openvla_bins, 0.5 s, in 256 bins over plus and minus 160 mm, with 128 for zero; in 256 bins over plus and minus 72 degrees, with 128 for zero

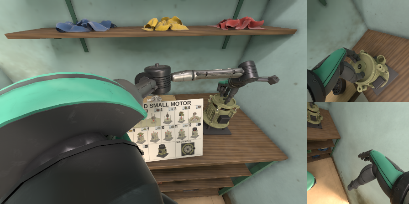R 421 244 -137, 1 77 64, 76 -42 50, 96, tips 15 -12 123, 21 106 124, 4 106 125, -13 107 122, -28 104 102. L 389 -18 599, 0 77 63, -28 61 -74, 39, tips 17 -20 124, 24 -75 125, 6 -74 124, -10 -43 56, -22 -42 51. Base. Head 57 39. Camera 586, -1 -77 -63

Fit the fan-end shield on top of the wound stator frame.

128 128 128 128 128 128 255 128 128 128 128 128 128 128 128 128 128 128 128 128 128 128 128 135 134 128 128 128 66 127 128 128 128 128 128 128 128 128 128 128 128 128 128 128 128 128 128 128 128
